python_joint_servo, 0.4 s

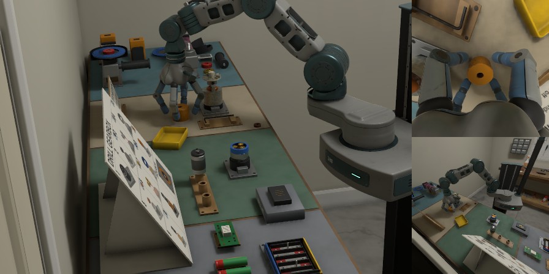R joints 84 -36 37 79 0 64 -8, 387 -504 32, 0 0 -100, 77 -63 0, 73, tips 0 -46 157, 46 0 157, 0 46 157, -46 0 158. Torso joints 589. Base. Camera 1201 1320 838, -40 -82 -41, -88 46 -6
arm.servo_j([1.460, -0.628, 0.641, 1.385, 0.001, 1.116, -0.146])
arm.gripper.move(0.073)
arm.move_thumb(0.000, -0.046, 0.157)
arm.move_index(0.046, 0.000, 0.157)
arm.move_middle(0.000, 0.046, 0.157)
arm.move_ring(-0.046, 0.000, 0.158)
torso.move(0.589)
base.move(0.000, 0.000, 0.000)

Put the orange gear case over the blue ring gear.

arm.servo_j([1.462, -0.629, 0.640, 1.390, 0.001, 1.111, -0.147])
arm.gripper.move(0.067)
arm.move_thumb(0.000, -0.041, 0.157)
arm.move_index(0.041, 0.000, 0.157)
arm.move_middle(0.000, 0.041, 0.157)
arm.move_ring(-0.041, 0.000, 0.158)
